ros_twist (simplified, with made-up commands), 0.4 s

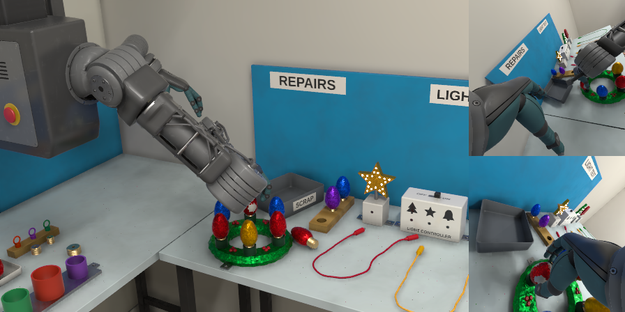R 434 -299 921, 1 0 -100, 50 -86 1, 60, tips 15 10 124, 23 84 126, 6 84 125, -10 40 66. L 456 -61 1126, 0 -3 -100, -61 79 -2, 96, tips 15 12 123, 21 -106 124, 4 -106 125, -13 -107 122. Camera -809 -1073 1610, 78 51 -36, 53 -85 -6

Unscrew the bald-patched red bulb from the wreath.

right_twist: {linear: {x: 0.000, y: 0.000, z: -0.022}, angular: {x: 0.00, y: 0.00, z: 0.00}}
right_gripper: {position: 0.054}
right_thumb: {thumb_x: 0.000, thumb_y: 0.007, thumb_z: 0.000}
right_index: {index_x: -0.001, index_y: -0.005, index_z: 0.000}
right_middle: {middle_x: 0.000, middle_y: -0.005, middle_z: 0.000}
right_ring: {ring_x: 0.000, ring_y: 0.000, ring_z: 0.003}
left_twist: {linear: {x: 0.000, y: 0.000, z: 0.000}, angular: {x: 0.00, y: 0.00, z: 0.00}}
left_gripper: {position: 0.096}
left_thumb: {thumb_x: 0.000, thumb_y: 0.000, thumb_z: 0.000}
left_index: {index_x: 0.000, index_y: 0.000, index_z: 0.000}
left_middle: {middle_x: 0.000, middle_y: 0.000, middle_z: 0.000}
left_ring: {ring_x: 0.000, ring_y: 0.000, ring_z: 0.000}
